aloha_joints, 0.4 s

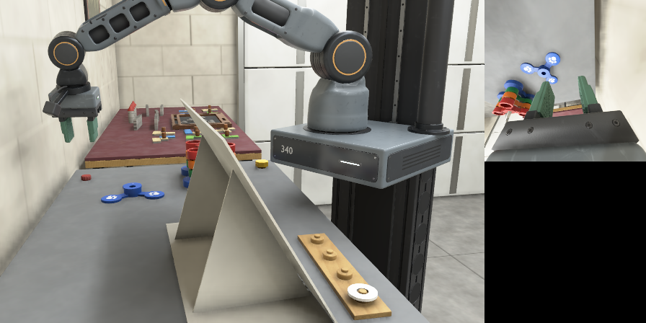R joints 34 56 62 -12 63 -79, 532 -355 174, -12 -15 -98, 78 -62 0, 43. Torso joints 594. Base. Camera 924 614 360, -65 -72 -25, -74 68 -1
[0.585, 0.971, 1.090, -0.218, 1.106, -1.387, 0.45, 0.594, 0.000, 0.000, 0.000]

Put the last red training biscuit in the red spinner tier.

[0.708, 1.058, 1.064, -0.375, 0.915, -1.797, 0.45, 0.594, 0.000, 0.000, 0.000]
